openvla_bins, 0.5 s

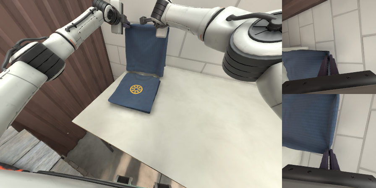R 142 -394 553, 27 -42 86, 9 -88 -46, 5. L -84 -442 600, 26 -42 87, 10 -88 -46, 7. Base. Head 8 46. Camera 483, 0 -70 -72

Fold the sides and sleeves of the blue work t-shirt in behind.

114 163 99 120 126 130 8 114 163 98 120 127 130 13 128 128 128 128 128
